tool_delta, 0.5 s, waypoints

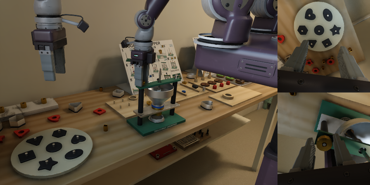R 20 272 769, 0 100 0, 48 0 88, 38. L -233 190 587, 0 100 0, -6 0 -100, 60. Base. Camera 480, 1 38 92, 100 -3 0

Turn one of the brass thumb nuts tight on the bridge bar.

R499500500500500489488 L501500500 B501499501
